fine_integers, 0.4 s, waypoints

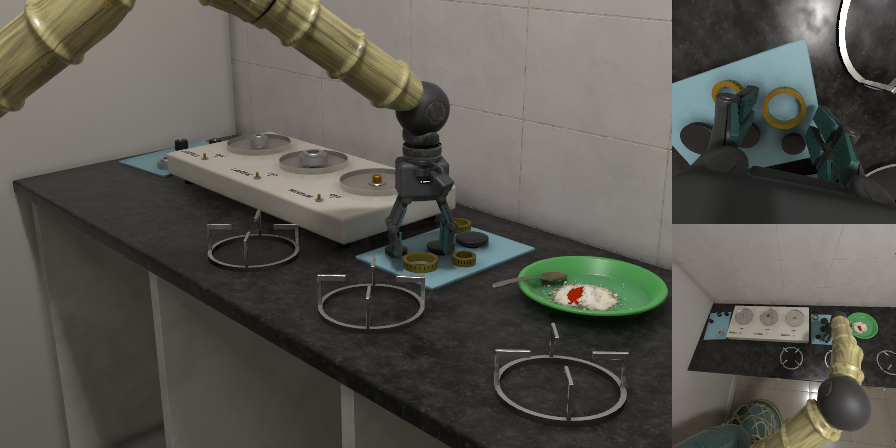R 702 -720 49, 0 0 -100, -75 66 0, 72. Base. Camera -443 -1576 597, 69 64 -34, 67 -74 -2
70186,-71952,4909,12854,-28643,-17,7225,0,0,0

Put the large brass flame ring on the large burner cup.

70208,-71999,2775,12864,-28651,-15,7227,-3,0,0
